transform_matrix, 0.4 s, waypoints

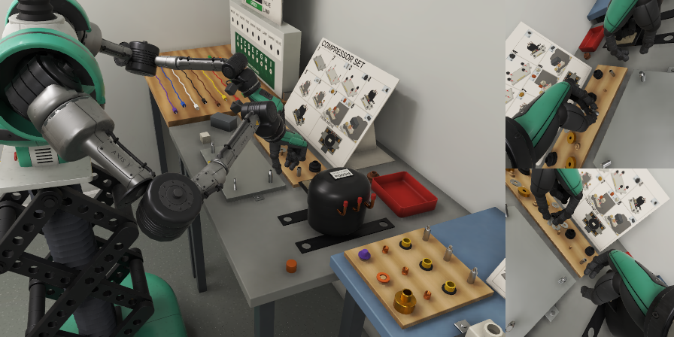R 535 -146 879, 0 0 -100, 94 35 0, 23, tips 15 28 124, 24 66 125, 6 66 125, -10 40 66, -21 39 60. L 563 21 886, 1 1 -100, -82 58 0, 2, tips 15 -38 123, 24 -57 126, 6 -52 125, -10 -40 60, -21 -40 54. Base. Camera 127 -993 1485, 30 78 -55, 93 -36 -1
right matrix: -0.345 0.939 -0.001 0.535 0.939 0.345 0.001 -0.146 0.001 -0.001 -1.000 0.879; gripper: 0.023; thumb: 0.015 0.028 0.124; index: 0.024 0.066 0.125; middle: 0.006 0.066 0.125; ring: -0.010 0.040 0.066; little: -0.021 0.039 0.060
left matrix: -0.576 -0.817 0.007 0.563 -0.817 0.576 0.007 0.021 -0.010 -0.002 -1.000 0.886; gripper: 0.002; thumb: 0.015 -0.038 0.123; index: 0.024 -0.057 0.126; middle: 0.006 -0.052 0.125; ring: -0.010 -0.040 0.060; little: -0.021 -0.040 0.054
base: 0.000 0.000 0.000

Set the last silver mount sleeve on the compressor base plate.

right matrix: -0.033 0.999 0.001 0.566 0.999 0.033 -0.002 -0.127 -0.002 0.001 -1.000 0.880
left matrix: -0.578 -0.816 0.000 0.525 -0.816 0.578 0.008 0.093 -0.006 0.004 -1.000 0.885; gripper: 0.000; thumb: 0.016 -0.048 0.120; index: 0.022 -0.049 0.123; middle: 0.006 -0.050 0.123; ring: -0.010 -0.041 0.057; little: -0.021 -0.041 0.052
